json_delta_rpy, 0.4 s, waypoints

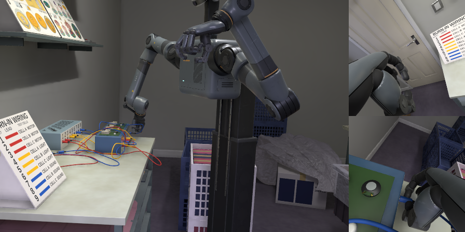R 163 -609 851, 30 -5 -95, -61 -78 -15, 0, tips 16 40 106, 25 59 109, 6 45 64, -14 42 57. L 390 440 1298, 20 -2 -98, -97 11 -20, 10, tips 18 -28 107, 26 -65 109, 6 -44 75, -13 -40 67. Base. Camera 922 1381 1307, -45 -88 -16, -89 45 4

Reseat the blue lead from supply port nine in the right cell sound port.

{"right": {"position": {"x": 15.8, "y": -0.2, "z": 0.8}, "rotation": {"roll": -0.1, "pitch": -0.3, "yaw": 0.5}, "thumb": {"thumb_x": 5.1, "thumb_y": 16.9, "thumb_z": -10.9}, "index": {"index_x": -1.0, "index_y": -19.1, "index_z": -12.7}, "middle": {"middle_x": 0.0, "middle_y": -0.5, "middle_z": 0.6}, "ring": {"ring_x": 0.2, "ring_y": -0.4, "ring_z": 0.1}}, "left": {"position": {"x": 1.7, "y": 0.9, "z": -0.9}, "rotation": {"roll": -0.1, "pitch": 0.1, "yaw": 0.0}, "thumb": {"thumb_x": -0.3, "thumb_y": -0.4, "thumb_z": -0.6}, "index": {"index_x": -0.1, "index_y": -0.6, "index_z": -0.5}, "middle": {"middle_x": 0.0, "middle_y": 0.0, "middle_z": -0.1}, "ring": {"ring_x": -0.4, "ring_y": -0.7, "ring_z": -0.5}}}
